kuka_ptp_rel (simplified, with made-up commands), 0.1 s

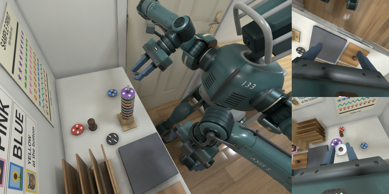R joints 130 53 -94 128 -99 94 84, 434 -211 291, 69 -15 -71, -21 -98 1, 35. L joints 105 29 -88 99 105 -97 71, 435 84 167, 0 0 -100, 0 100 0, 110. Torso joints 266. Base. Camera 680 88 637, -46 -44 -77, -79 60 13

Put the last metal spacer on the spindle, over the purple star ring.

R: PTP_REL {A1 -0.12, A2 -1.11, A3 -0.21, A4 -0.82, A5 -0.17, A6 -0.19, A7 0.31}
R: GRIP(25.8)
